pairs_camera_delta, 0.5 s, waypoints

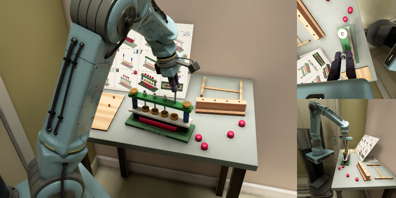R 85 -37 909, 26 81 52, -42 58 -70, 13. Base. Camera 736, -3 -79 -62

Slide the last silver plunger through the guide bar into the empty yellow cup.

position x=+2 y=+40 z=+31 rotation rx=+0.0 ry=+0.4 rz=+0.3 grip=-3 | base forward=+0 left=+0 turn_left=+0.0
